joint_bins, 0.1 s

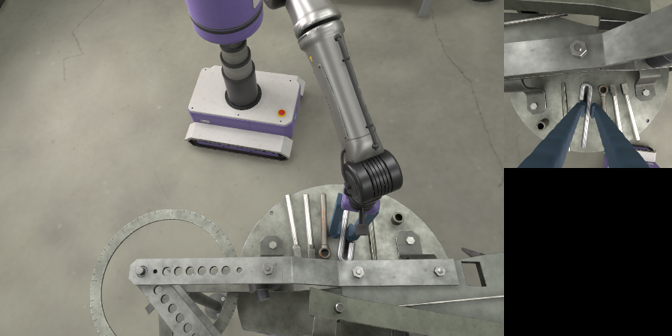R joints 56 76 42 0 62 33, 568 -797 806, 0 1 -100, -100 -1 0, 17. Torso joints 273. Camera 476 -1116 1894, -18 39 -90, 97 23 -10

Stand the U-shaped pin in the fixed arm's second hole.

128 127 125 128 132 120 0 128
